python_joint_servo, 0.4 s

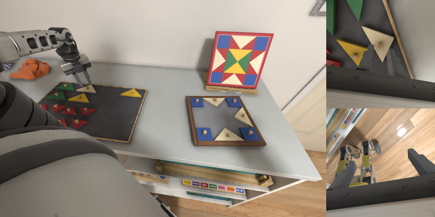R joints -7 106 33 133 -61 97 -129, 274 -296 1059, 0 0 -100, 0 -100 0, 110. L joints 96 93 -111 61 -83 77 50, 279 689 856, 0 0 -100, 99 -13 0, 29. Torso joints 381. Base. Head 39 47. Camera 102 50 1253, 53 43 -74, 63 -78 0
right.servo_j([-0.130, 1.853, 0.579, 2.320, -1.063, 1.685, -2.260])
right.gripper.move(0.110)
left.servo_j([1.676, 1.627, -1.933, 1.072, -1.452, 1.342, 0.876])
left.gripper.move(0.029)
torso.move(0.381)
base.move(0.000, 0.000, 0.000)
head.move(0.681, 0.828)

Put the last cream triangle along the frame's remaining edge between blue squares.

right.servo_j([-0.130, 1.854, 0.579, 2.320, -1.062, 1.684, -2.260])
left.servo_j([1.660, 1.622, -1.947, 1.067, -1.438, 1.316, 0.873])
head.move(0.680, 0.828)
